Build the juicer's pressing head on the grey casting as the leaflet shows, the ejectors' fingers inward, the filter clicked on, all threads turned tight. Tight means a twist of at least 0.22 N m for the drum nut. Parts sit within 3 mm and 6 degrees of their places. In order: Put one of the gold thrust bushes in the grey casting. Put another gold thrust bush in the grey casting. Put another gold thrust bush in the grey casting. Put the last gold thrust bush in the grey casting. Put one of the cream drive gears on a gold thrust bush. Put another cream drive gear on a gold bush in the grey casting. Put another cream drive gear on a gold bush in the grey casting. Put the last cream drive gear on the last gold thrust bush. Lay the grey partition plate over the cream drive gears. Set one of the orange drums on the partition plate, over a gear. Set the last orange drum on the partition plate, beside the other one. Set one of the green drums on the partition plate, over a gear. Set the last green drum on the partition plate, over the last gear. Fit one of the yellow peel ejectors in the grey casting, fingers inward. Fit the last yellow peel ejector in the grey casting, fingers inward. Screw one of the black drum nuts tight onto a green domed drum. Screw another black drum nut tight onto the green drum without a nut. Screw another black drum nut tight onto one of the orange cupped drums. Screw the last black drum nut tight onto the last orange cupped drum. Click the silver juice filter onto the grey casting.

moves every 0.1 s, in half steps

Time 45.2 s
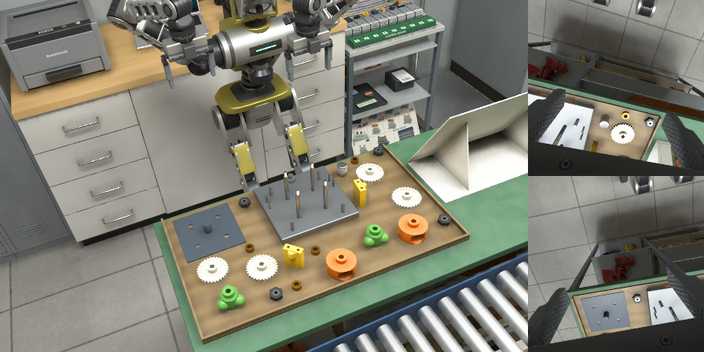C542 R435689569500600500592500540110e386656618 L517702586500600500592500540110e560660643

hold
R500494500 L500494500
R500482500e500482500 L500482500e500482500
R500464500e500464500 L500464500e500464500
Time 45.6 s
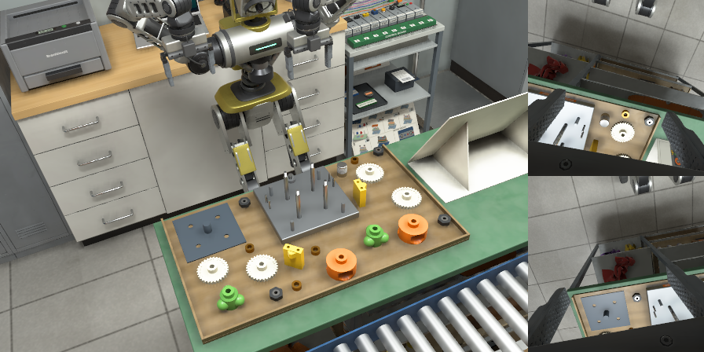C542 R435686569500600500592500540110e386654618 L517699586500600500592500540110e560659643

R500452500e502454500 L500452500e498454500
R500450500e502456501 L500450500e498456500
R500454500e502458500 L500454500e500458500
R500458500e500458500 L500458500e500460500
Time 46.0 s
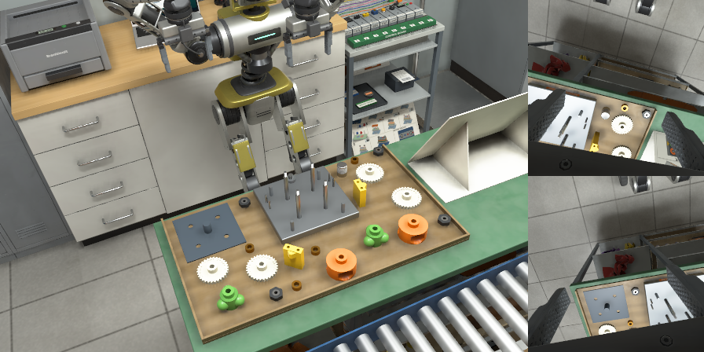C542 R435676569500600500592500540110e386645618 L518688586500600500592500540110e559649643

R500468500e498462500 L500468500e502460500
R500482500e496472499 L500482500e504472499
L500496500
hold
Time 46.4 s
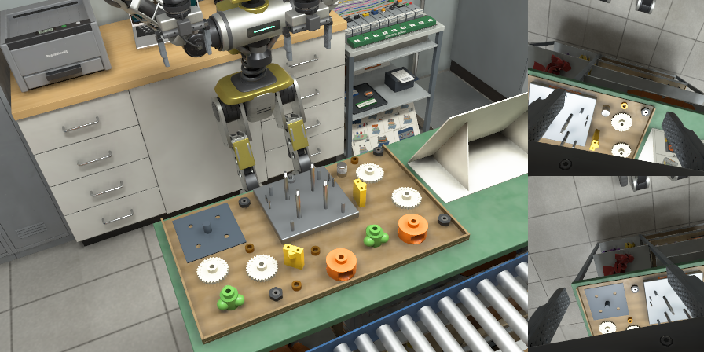C542 R435672569500600500592500540110e386639617 L517685586500600500592500540110e560643642

hold
hold
hold
B501500496
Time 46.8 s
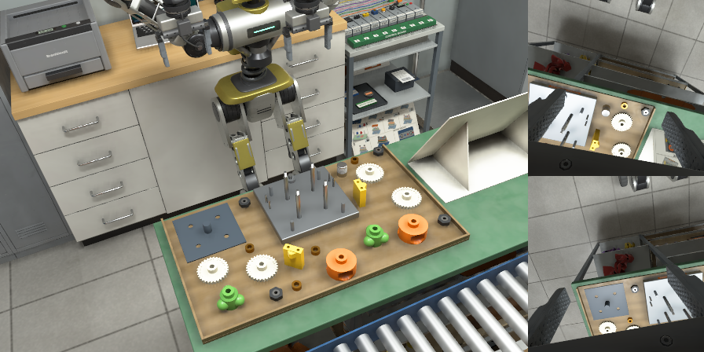C542 R435672570500600500592500540110e386639618 L517685586500600500592500540110e560644642

B505500485
B509500472
B513500459
R498502499 L498500499 B516499448
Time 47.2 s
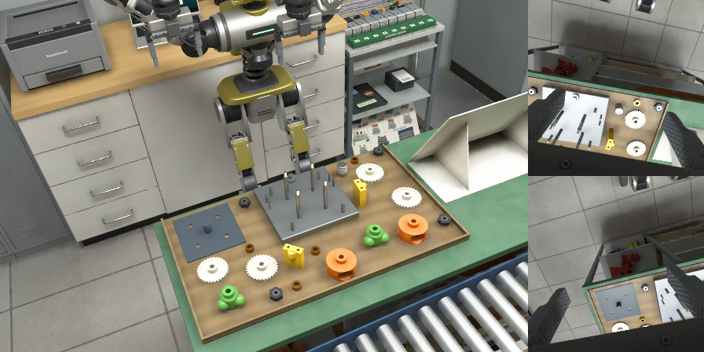C542 R427672570500600500595500531110e383639621 L510685578500600500595500531110e558644633

B519499439
R498500500 L498500499 B522499433
B523498428
R500500500 B524498425
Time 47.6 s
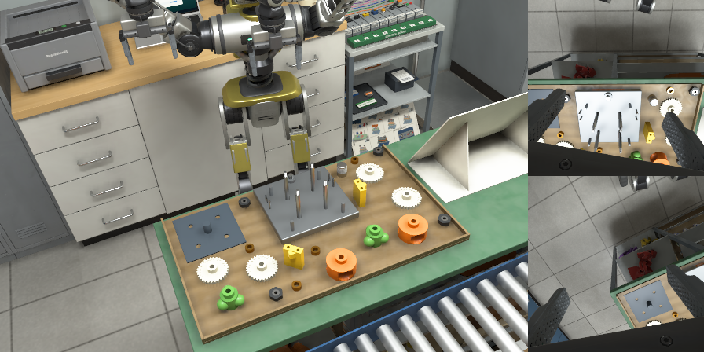C542 R408672573500600500599500510110e376639632 L492685563500600500599500510110e550644608

B524498425
B523499428
L500500500 B520499434
B518499441
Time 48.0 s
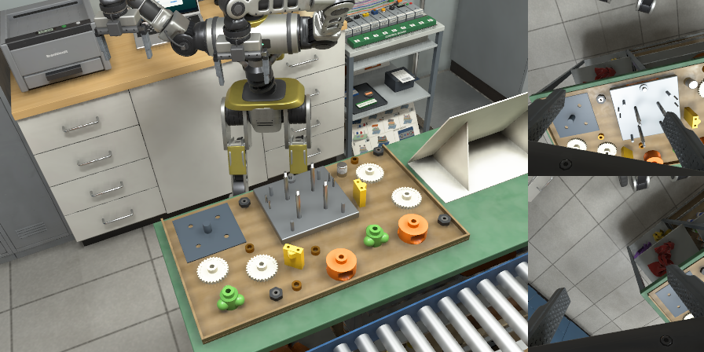C542 R390672580500600500599500489110e372639645 L470685553500600500599500489110e536644584

B515499451
B512499462
R502498500 B508500474
R502498500 L502498501 B504500487
